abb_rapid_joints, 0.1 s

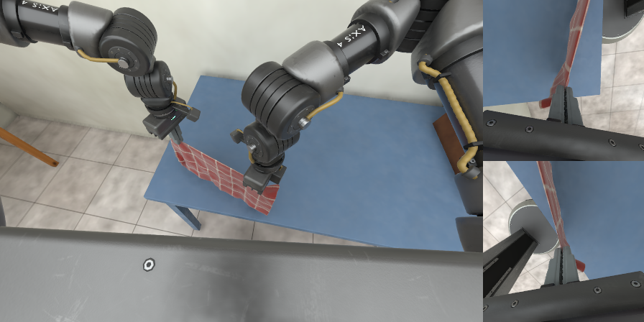R joints 104 -1 -105 131 -70 1 158, 324 -37 219, 0 0 -100, 88 -47 0, 2. L joints 106 30 -115 119 -69 4 58, 457 213 220, 0 0 -100, -88 48 0, 2. Torso joints 778. Base. Head 3 60. Camera 117 4 696, 50 3 -87, 5 -100 0
T_ROB_R: MoveAbsJ [103.8,-0.8,-104.8,131.0,-69.7,0.9,158.2], vmax, fine, tool0;
T_ROB_R: g_MoveTo 1.9;
T_ROB_L: MoveAbsJ [106.2,30.3,-114.7,119.1,-69.2,4.5,58.1], vmax, fine, tool0;
T_ROB_L: g_MoveTo 1.8;
Set_torso [777.6];
Set_base [0.0,0.0,0.0];
Set_head [2.9,60.1];

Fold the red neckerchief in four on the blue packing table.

T_ROB_R: MoveAbsJ [103.5,-0.9,-105.0,130.8,-69.7,0.7,158.0], vmax, fine, tool0;
T_ROB_R: g_MoveTo 3.1;
T_ROB_L: MoveAbsJ [106.0,30.2,-114.8,118.9,-69.1,4.2,58.0], vmax, fine, tool0;
T_ROB_L: g_MoveTo 0.0;
Set_base [-0.1,0.0,0.0];
